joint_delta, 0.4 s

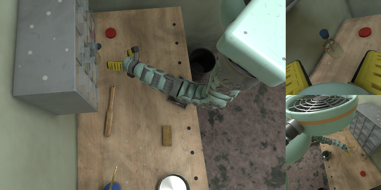R joints 74 -3 -2 24 -39 -7 -118, 313 -401 1058, 3 -93 -37, -92 12 -36, 87. Torso joints 872. Camera 565 -49 1980, -20 -16 -97, -64 77 1

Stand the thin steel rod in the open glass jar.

R502500498500494501501500
